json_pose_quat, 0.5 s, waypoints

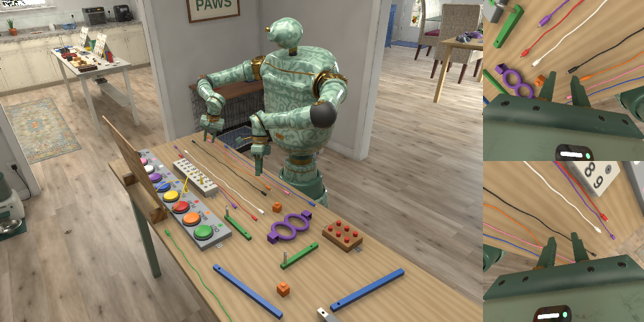R 439 -210 120, 15 -24 -96, 76 -59 27, 30. L 433 191 116, 22 19 -96, -74 -61 -29, 30. Base. Camera 1111 1102 836, -47 -72 -50, -82 58 -6
{"right": {"position": [0.439, -0.210, 0.120], "rotation": [0.142, 0.891, 0.431, 0.017], "gripper": 0.030}, "left": {"position": [0.433, 0.191, 0.116], "rotation": [0.132, -0.897, 0.419, -0.058], "gripper": 0.030}, "base": [0.000, 0.000, 0.000]}

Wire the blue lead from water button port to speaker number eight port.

{"right": {"position": [0.381, -0.238, 0.107], "rotation": [0.197, 0.818, 0.527, -0.121]}, "left": {"position": [0.380, 0.272, 0.110], "rotation": [0.197, -0.812, 0.541, 0.094]}}
